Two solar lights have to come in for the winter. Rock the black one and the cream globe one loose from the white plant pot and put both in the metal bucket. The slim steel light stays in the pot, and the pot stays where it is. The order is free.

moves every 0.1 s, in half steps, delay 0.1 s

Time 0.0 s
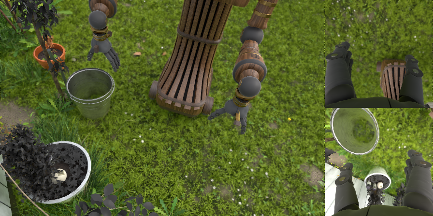C551 R449694471500600500596500472126t500425645i523574647m500574647r477574647e460615553 L596694391500600500404500528126t500576645i523426647m500426647r477426647e620638474

hold
E510495
E535482
E568466
E594453
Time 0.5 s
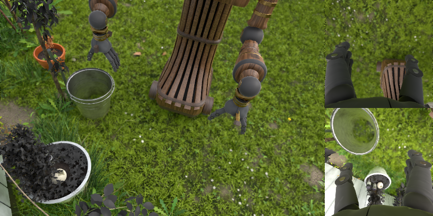C551 R449694471500600500596500472126t500425645i523574647m500574647r477574647e460615553 L596694391500600500404500528126t500576645i523426647m500426647r477426647e620638474

E604448
E594453
E565468
hold
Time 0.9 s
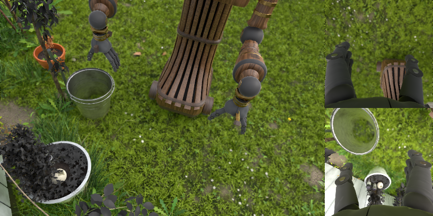C551 R449694471500600500596500472126t500425645i523574647m500574647r477574647e460615553 L596694391500600500404500528126t500576645i523426647m500426647r477426647e620638474

hold
hold
hold
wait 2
R496496495499506498500t500501500i500499500m500499500r500499500 L499496498
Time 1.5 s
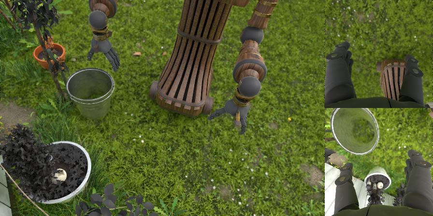C551 R449694471500600500596500472126t500425645i523574647m500574647r477574647e460615553 L596694391500600500404500528126t500576645i523426647m500426647r477426647e620638474

R494492490496514498500t500510500i500490500m500490500r500490500 L500490497498500501500
R487488482493522498500t500512500i500488500m500488500r500488500 L499488496
R483486477492528496500t500511499i500489499m500489499r500489499 L500490497497500500500
R482484473492532496500t500508499i500490499m500490499r500490499 L497490497
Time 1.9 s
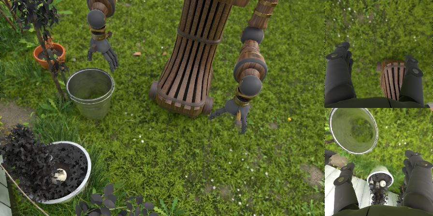C551 R447692468501600496592497460112t500434646i523563647m500563647r477563647e457612552 L596692390499600499404500528126t500576645i523426647m500426647r477426647e620638474

R481484471489532496500t500507500i500489500m500489500r500489500 L497490497
R481484474488532495500t500506500i500488500m500488500r500488500 L499490496498500501500
R481482474489532493500t500507500i500488500m500488500r500488500 L500490497
R482482473489532493500t500507500i500489500m500489500r500489500 L500486497497500500500
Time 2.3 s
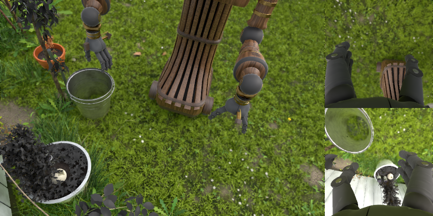C551 R443689462503599488579490439091t500442645i523551647m500551647r477551647e452609551 L596690390499600498404500528126t500576645i523426647m500426647r477426647e620638473

R481482471489532493500t500508499i500495500m500495500r500495500 L499482493496500501500
R482484473491532492500t500509499i500495500m500495500r500495500 L498480494
R482484473491532492500t500510500 L499478493496500501500
R482482473489532493500t500501500i500498500m500498500r500498500 L498478491496500501500
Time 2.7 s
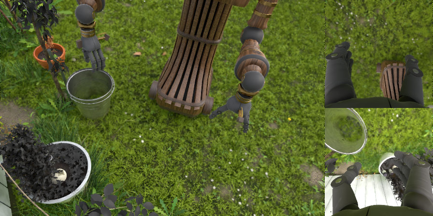C551 R439685455505598479558480421073t500451645i523542647m500542647r477542647e448606549 L595686388498600495404500528126t500576645i523426647m500426647r477426647e620638473

R482482473488532492500t500510500i500493500m500493500r500493500 L498478491496500501500
R482482473488530492500t500504500i500499500m500499500r500499500 L496478493496500501500
R482482473489530491500 L496478493
R481482474488532489500t500501500i500503500m500503500r500503500 L498476491496500501500
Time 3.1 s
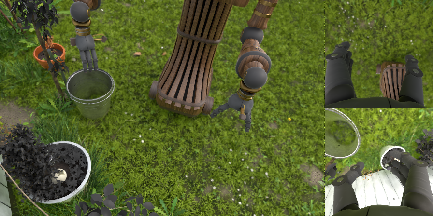C551 R435681449505595470539471413065t500456645i523539647m500539647r477539647e445603548 L595682387498600492404500528126t500576645i523426647m500426647r477426647e619637472

R480482473487532490500i500502500m500502500r500502500 L499478493496500501500
R482482473488530489500 L499478493496500501500
R482482473488530489500 L498476491496500501500
R481482474488530489500 L498478491496500501500
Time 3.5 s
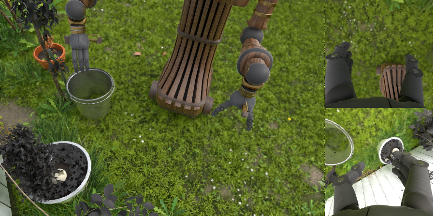C551 R431677443504592461514461409067t500457645i523541647m500541647r477541647e443601547 L594677385497599489404500528126t500576645i523426647m500426647r477426647e619637471

R481482474488530489500 L496478493497500503500
R481482474488530489500 L498476494497500503500
R482482473485528489500 L499476493496500501500
R482482473485528489500 L498478491496500501500
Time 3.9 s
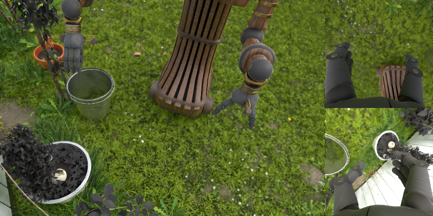C551 R427673437502588452490452413067t500457645i523541647m500541647r477541647e441600546 L594672383496599486404500528126t500576645i523426647m500426647r477426647e619637470

R481482474487530488500 L496478493496500501500
R481482474487530488500 L498476494496500501500
R481482474486528486500 L499476493496500501500
R481482474486528486500 L498476491496500501500
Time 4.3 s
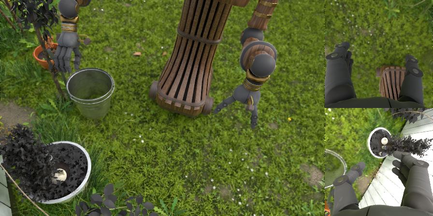C551 R422669431498582443466446423067t500457645i523541647m500541647r477541647e441600545 L593667381495598482404500528126t500576645i523426647m500426647r477426647e619637469

R481480474486528486500 L498478491496500501500
R481482474486528486500 L498478491496500501500
R479482476486526486500 L499476493496500501500
R479482476484526484500 L498476494496500501500
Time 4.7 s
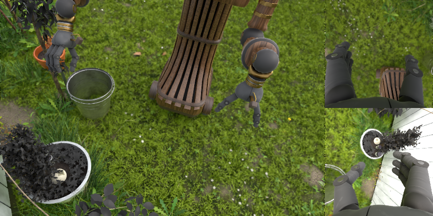C551 R417665424494575434442443441067t500457645i523541647m500541647r477541647e441601543 L593661379494598479404500528126t500576645i523426647m500426647r477426647e618637468

R481480474484526484500 L496478493496500501500
R482482476486526483500 L498478491496500501500
R482482476486526483500 L499476493497500503500
R479482476484526484500 L499478493497500503500
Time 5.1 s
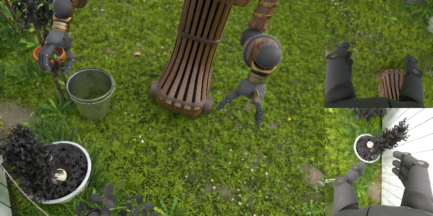C551 R413661418489568428425447461067t500457645i523541647m500541647r477541647e442602541 L592656377493597476404500528126t500576645i523426647m500426647r477426647e618636466

R479480476483526483500 L498478494496500501500
R479482476485526482500 L498478494496500501500
R479482476485524482500 L496478493496500501500
R481482477485524482500 L498478491496500501500
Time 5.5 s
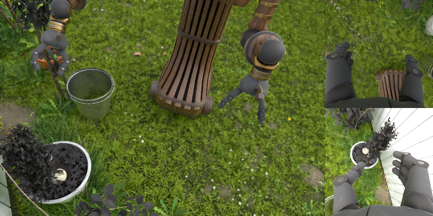C551 R408657413484561423413455483067t500457645i523541647m500541647r477541647e443605538 L592651376492596473404500528126t500576645i523426647m500426647r477426647e617636464

R481480474483524483500 L499478493496500501500
R479480476482524481500 L499478493
R479480476483524480500 L498480494497500500500
R479482476483522480500 L499486496496500501500
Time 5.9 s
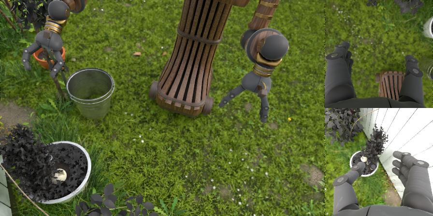C551 R404653408478555419406465502067t500457645i523541647m500541647r477541647e444608534 L591647374492595471404500528126t500576645i523426647m500426647r477426647e616635462

R482484479485520482500 L500490497
R490490488491512489500 L500494497
R496494495497504497500
hold
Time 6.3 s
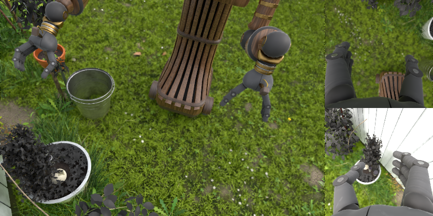C551 R401650404474550417404477516067t500457645i523541647m500541647r477541647e445609532 L591645373491595469404500528126t500576645i523426647m500426647r477426647e617635461

hold
R492492491492510491500 L500496500
R483484480485518482500 L499492498498500501500
R479482476482520479500 L497488497
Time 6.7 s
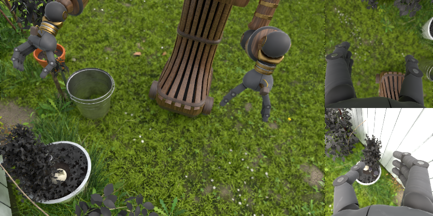C551 R399649402472548417404482522067t500457645i523541647m500541647r477541647e445610530 L591645373491595469404500528126t500576645i523426647m500426647r477426647e617635461

R481482477483520480500 L500488497497500500500
R486488483487516485500 L500490497
R491490489491510489500 L499492498498500501500
L499494498
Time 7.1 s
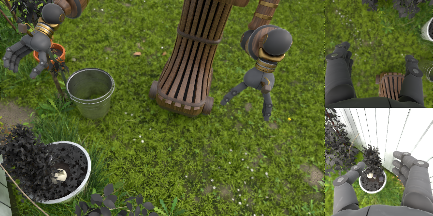C551 R395646398468543416406498535067t500457645i523541647m500541647r477541647e447612526 L591642372491594467404500528126t500576645i523426647m500426647r477426647e616635460

R499498498
hold
hold
hold
R500502500 L501502502
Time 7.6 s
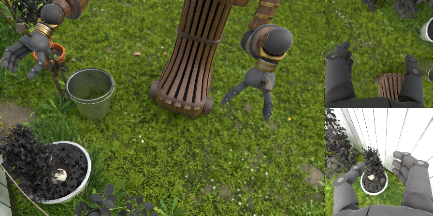C551 R395645397467542416407500536067t500457645i523541647m500541647r477541647e447612525 L591642372490594467404500528126t500576645i523426647m500426647r477426647e616635460

R500508500e500510500 L501508502e500510500
R500516500e498518501 L500516500e499518498
R500522500e498524501 L500522500e499524498
R500528500e498530501 L500528500e500530500
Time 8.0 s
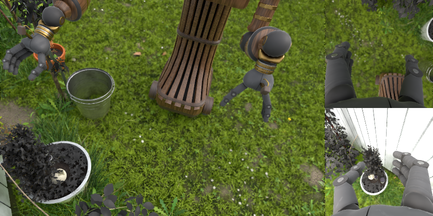C551 R395649397467543416407500536067t500457645i523541647m500541647r477541647e447616525 L591645372490594467404500528126t500576645i523426647m500426647r477426647e616638460

R501534502e498536501 L500536500e500536500
R501540502e501540502 L500542500e498540501
R500546500e503544497 L500546500e500542503
R500552500e505546496 L500550500e502542506
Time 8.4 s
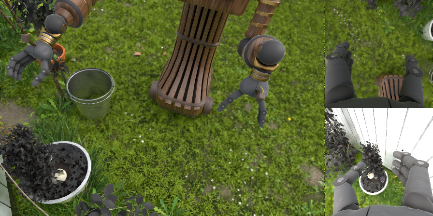C551 R395659397467543416407500536067t500457645i523541647m500541647r477541647e447625525 L591656372490594467404500528126t500576645i523426647m500426647r477426647e616647460

R500544500e503542497 L500546500e501540504
R500538500e500538500 L501538502e500538500
R500536500e500538500 L501536502e499540498
R500538500e500540500 L500538500e499540498
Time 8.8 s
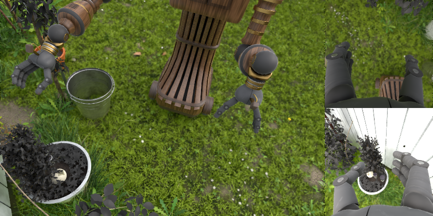C551 R395668397467542416407500536067t500457645i523541647m500541647r477541647e448634525 L591664372490594467404500528126t500576645i523426647m500426647r477426647e617656461

R500538500e500540500 L500538500e499540498
R500540500e500540500 L500540500e500540500
R500538500e500540500 L500538500e499540498
R500540500e500540500 L500540500e500540500
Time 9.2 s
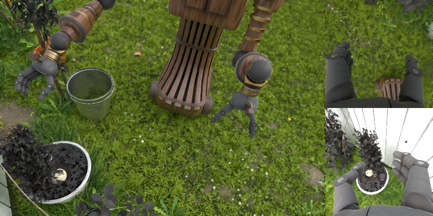C551 R395677397467542416407500536067t500457645i523541647m500541647r477541647e447643525 L591673372490594467404500528126t500576645i523426647m500426647r477426647e617665461

R501538502e500540500 L500538500e500540500
R501538502e500540503 L500538500e499540498
R500540500e500542500 L500540500e500540500
R500540500e500540500 L500540500e500540500
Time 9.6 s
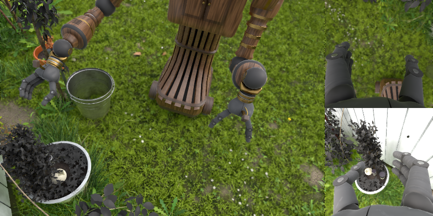C551 R395686397467542416407500536067t500457645i523541647m500541647r477541647e447652525 L591682372490594467404500528126t500576645i523426647m500426647r477426647e617674461

R500538500e500540500 L500538500e500540500
R500536500e498540501 L501536502e499540498
R500540500e500542500 L501540502e500542500
R500540500e500542500 L500542500e500542500
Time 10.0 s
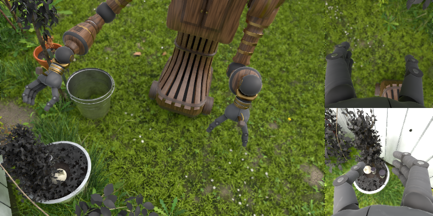C551 R395696397467543416407500536067t500457645i523541647m500541647r477541647e447661525 L591693372490594467404500528126t500576645i523426647m500426647r477426647e617683461

R500542500e500542500 L500542500e498542501
R500540500e500542500 L500540500e499540498
R500542500e500542500 L500542500e500540500
R500538500e500540500 L500540500e500540500
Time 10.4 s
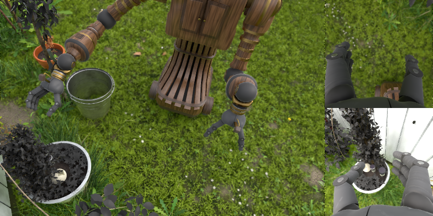C551 R395704397467542416407500536067t500457645i523541647m500541647r477541647e447670525 L591701372490594467404500528126t500576645i523426647m500426647r477426647e617692461

R500540500e501540502 L500540500e498540501
R501538502e500540500 L500538500e499540498
R501540502e498540501 L500538500e500540500
R500540500e500540500 L500538500e500540500
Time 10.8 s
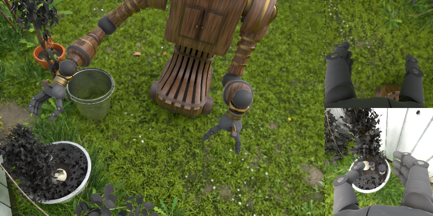C551 R395713397467542416407500536067t500457645i523541647m500541647r477541647e447679525 L591710372490594467404500528126t500576645i523426647m500426647r477426647e616701461

R500540500e500540500 L501540502e500540500
R500538500e500540500 L501538502e500540500
R500538500e500540500 L500540500e500540500
R500538500e500540500 L500540500e497540500
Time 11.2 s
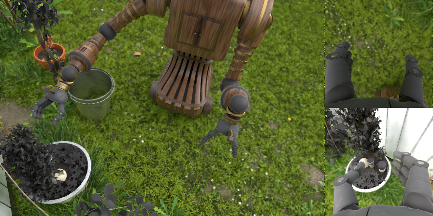C551 R395722397467542416407500536067t500457645i523541647m500541647r477541647e447688525 L591719372490594467404500528126t500576645i523426647m500426647r477426647e617710461

R500538500e500540500 L500540500e499540498
R500538500e500540500 L500538500e499540498
R500538500e500540500 L500538500e500540500
R500540500e500540500 L500540500e498540501
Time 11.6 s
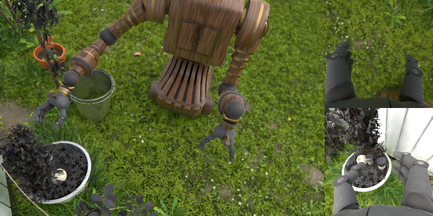C551 R395732398467542416407500536067t500457645i523541647m500541647r477541647e447697525 L591729372490594467404500528126t500576645i523426647m500426647r477426647e616719461

R502538499e500540500 L501538502e502540499
R502532499e498538501 L501530502e502540496
R502524499e497532503 L503524500e499534493
R500516500e497522503 L500518500e499524496
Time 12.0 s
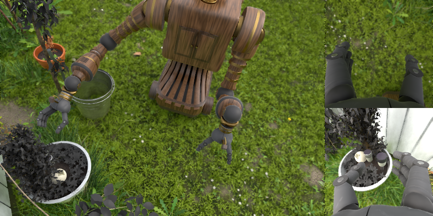C551 R395738397467542416407500536067t500457645i523541647m500541647r477541647e447705525 L591735372490594467404500527126t500576645i523426647m500426647r477426647e617727460

R498510501 L500510500e499512498
hold
R500502503 L498502501
R500500503
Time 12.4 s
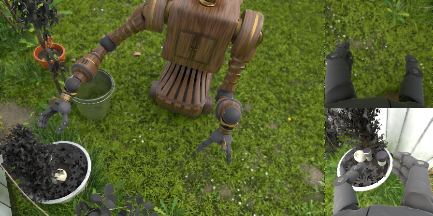C551 R395739397467543416407500536067t500457645i523541647m500541647r477541647e447707525 L591736372490594467404500528126t500576645i523426647m500426647r477426647e616729460

hold
L500500500
R499502498
R496510495 L501500502
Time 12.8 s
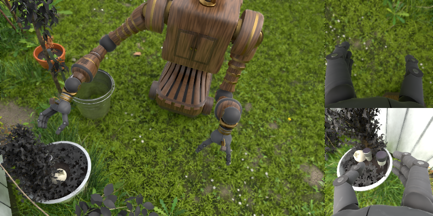C551 R395740397467543416407500536067t500457645i523541647m500541647r477541647e447707525 L591736372490594467404500528126t500576645i523426647m500426647r477426647e616729460

R492518491
R482534481t500504500i500498500m500498500r500498500
R475544474499500498500t500501500i500499500m500499500r500499500 L499500498
R476542468t500501500 L500500500
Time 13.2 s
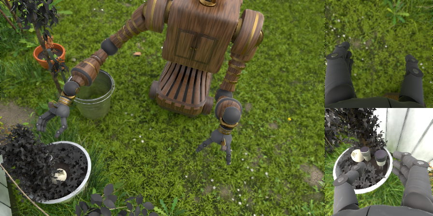C551 R392746393468542415407500536064t500458645i523540647m500540647r477540647e450710518 L591736372490594467404500528126t500576645i523426647m500426647r477426647e616729460

R478534464
R482530460
R486526462
R489520465
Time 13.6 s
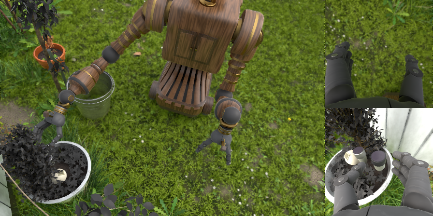C551 R387753385468542415406501535064t500458645i523540647m500540647r477540647e453712504 L591736372490594467404500528126t500576645i523426647m500426647r477426647e616729460

R491514471
R495510478
R494512487501500502500
Rt500510500i500492500m500492500r500492500 L500498500
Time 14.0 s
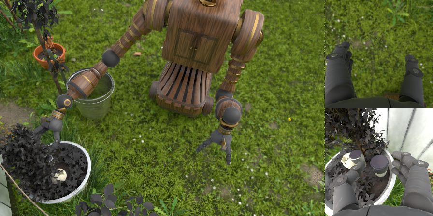C551 R386754381469541414406501535068t500455645i523540647m500540647r477540647e454710497 L591736373490594467404500528126t500576645i523426647m500426647r477426647e616729460

R496512495t500513500i500488500m500488500r500488500
R496512495i500488500m500488500r500488500
R496512495t500512500i500488500m500488500r500488500
Rt500512500i500489500m500489500r500489500
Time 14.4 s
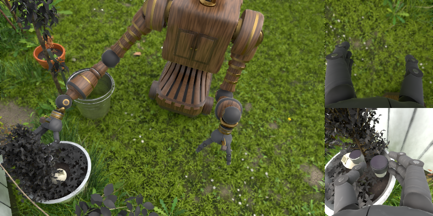C551 R386754380470542414406502534049t500462645i523528647m500528647r477528647e454710497 L591736372490594467404500527126t500576645i523426647m500426647r477426647e617729460

R496512495t500512500i500495500m500495500r500495500
R495512497t500512500i500496500m500496500r500496500
Rt500504499i500498499m500496498r500498499
Rt500513497i500493498m500490497r500492498
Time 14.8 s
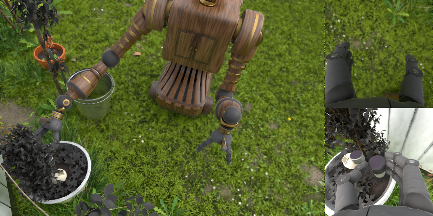C551 R386754380470541414406501534040t500467645i523521647m500525647r477522647e454710497 L591736372490594467404500527126t500576645i523426647m500426647r477426647e616729460

Rt500523493i500489496m500484495r500487496 L499502498
Rt500526492i500489496m500484495r500487496
Rt500526492i500491497m500482494r500486495 L501500502
R501510502m500480494
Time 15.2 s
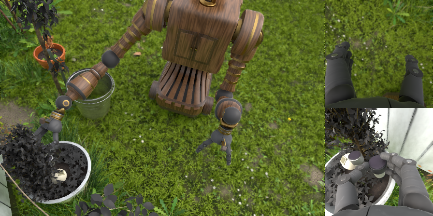C551 R386754379469541414406500534038t500470644i523510643m500525647r477521646e454710496 L591736372490594467404500527126t500576645i523426647m500426647r477426647e617729460

Rt500523493m500479494r500484495
Ri500499500m500478493
R500510506501500502500
R504510507498500504500
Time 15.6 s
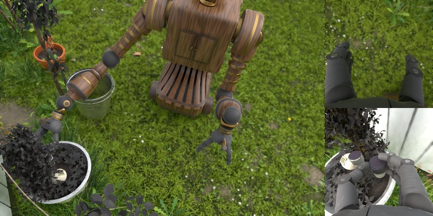C551 R386755380468541414406499535038t500470644i523508642m500525647r477521646e454710496 L591736372490594467404500528126t500576645i523426647m500426647r477426647e616729460

R506510508497502505500
R508510506498500504500
R504510502501500502500
R496508498506500495500
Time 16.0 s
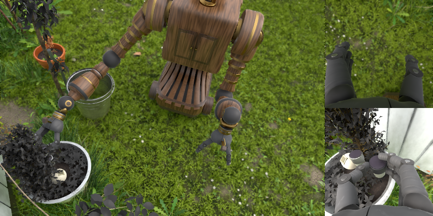C551 R386755380467539414406498535038t500470644i523508642m500525647r477521646e455712497 L591736372490594467404500528126t500576645i523426647m500426647r477426647e616729460

R489508496507500489500
R486508493508500488500
hold
R503508500501500502500
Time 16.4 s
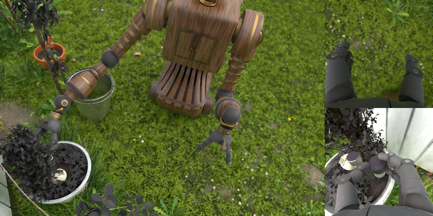C551 R384754379469544415406503535038t500470644i523508642m500525647r477521646e453709494 L591736372490594467404500528126t500576645i523426647m500426647r477426647e616729460

R511508504498500507500
R518510509495500512500
R513508510495500510500
R504506505500500500500
